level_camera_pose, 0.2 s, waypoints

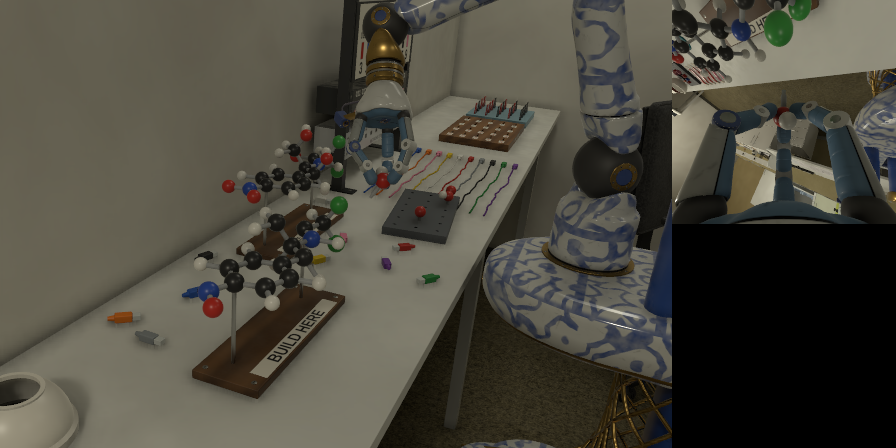R 93 297 973, 3 83 -55, 96 12 24, 18, tips 0 -17 146, 14 8 146, -15 8 146. Base. Camera 1306, 3 36 93, 100 -7 0
R523574493503583445596512524018t500500500i500500500m500500500 B500500500

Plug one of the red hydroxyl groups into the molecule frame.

R517576481489579439598517505003t500512494i484491491m516492492
